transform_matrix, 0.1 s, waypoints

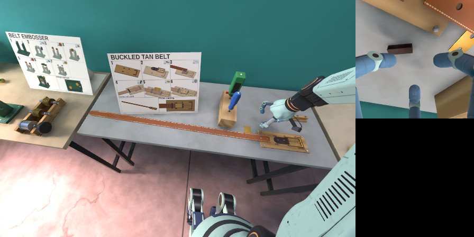R 465 -158 49, 19 10 -98, 6 99 12, 56, tips 0 -36 138, 32 18 137, -31 18 137. Base. Head 9 57. Camera 49 220 607, 53 8 -84, 15 -99 0
matrix: -0.979 0.064 0.193 0.465 0.085 0.991 0.103 -0.158 -0.185 0.117 -0.976 0.049; gripper: 0.056; thumb: 0.000 -0.036 0.138; index: 0.032 0.018 0.137; middle: -0.031 0.018 0.137
base: 0.000 0.000 0.000
head: 0.148 1.000

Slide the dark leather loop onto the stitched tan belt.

matrix: -0.979 -0.040 0.199 0.481 -0.015 0.992 0.129 -0.171 -0.203 0.124 -0.971 0.035; index: 0.031 0.018 0.137
head: 0.144 1.000
